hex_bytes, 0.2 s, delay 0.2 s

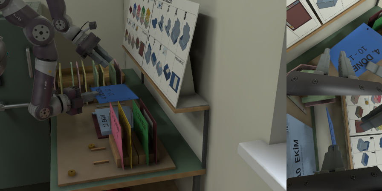R -194 484 1227, 77 3 64, -2 -100 6, 1. L -151 377 1318, 73 68 -4, -39 37 -84, 24. Base. Camera 1391, -1 37 93, 100 2 0

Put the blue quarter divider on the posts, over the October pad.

8007E28017E07CA821FFF800800800800800800BD5800800800
